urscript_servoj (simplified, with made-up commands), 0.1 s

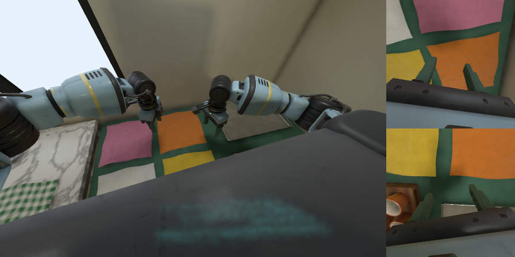R joints 73 44 -69 108 73 -94 -43, 425 -204 124, -4 5 -100, 97 22 -3, 76. L joints 101 13 -102 79 -90 77 -50, 505 34 141, 0 0 -100, 90 -44 0, 58. Torso joints 494. Base. Camera 115 -21 607, 56 -17 -81, -29 -96 0
right: servoj([1.2712, 0.7718, -1.2070, 1.8917, 1.2697, -1.6381, -0.7578])
right: rq_move(78)
left: servoj([1.7623, 0.2224, -1.7760, 1.3705, -1.5701, 1.3489, -0.8689])
left: rq_move(120)
set_torso([0.494])
set_base([0.000, 0.000, 0.0000])

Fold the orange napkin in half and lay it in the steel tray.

right: servoj([1.2979, 0.6967, -1.2195, 1.7812, 1.2350, -1.6426, -0.7060])
left: servoj([1.7421, 0.1952, -1.7771, 1.3010, -1.5728, 1.3409, -0.7593])
